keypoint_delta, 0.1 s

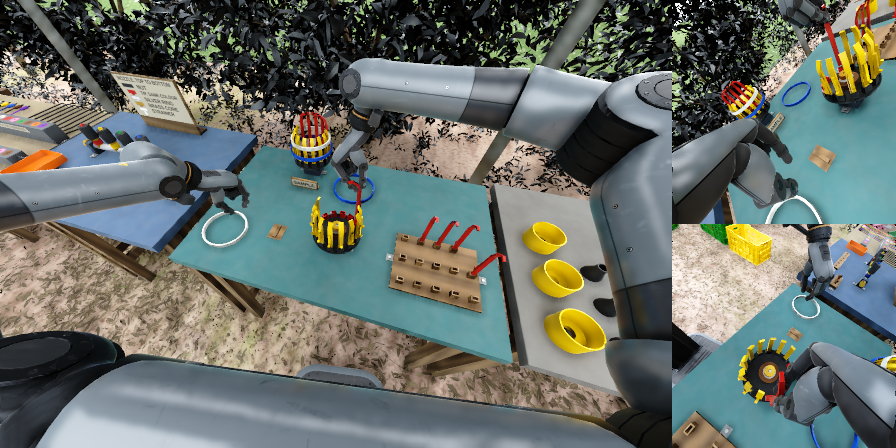R 54 387 422, 38 88 -27, -89 43 13, 0, tips 16 37 123, 24 52 125, 6 44 64, -13 42 56. L -278 466 421, 0 100 -1, -64 0 -77, 10, tips 17 -27 124, 25 -65 125, 6 -44 75, -13 -40 66. Base. Camera 619, 0 79 61, 100 0 0

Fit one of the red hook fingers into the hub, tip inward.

R503502501497501498497500499t502508498i499491496m500500500r500500500 L500500500t500500500i500500500m500500500r500500500 B500500500
